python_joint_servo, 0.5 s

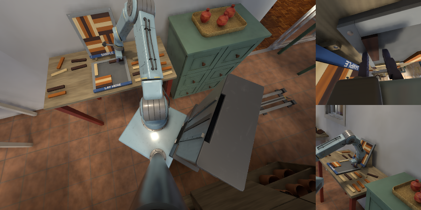R joints 56 58 31 89 -12 40 87, 575 -294 35, 30 30 -91, -70 71 0, 30. Torso joints 483. Camera -33 135 685, 17 -32 -93, -88 -48 0
arm.servo_j([0.985, 1.016, 0.543, 1.553, -0.213, 0.694, 1.526])
arm.gripper.move(0.030)
torso.move(0.483)

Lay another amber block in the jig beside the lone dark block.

arm.servo_j([0.984, 1.014, 0.543, 1.546, -0.214, 0.705, 1.524])
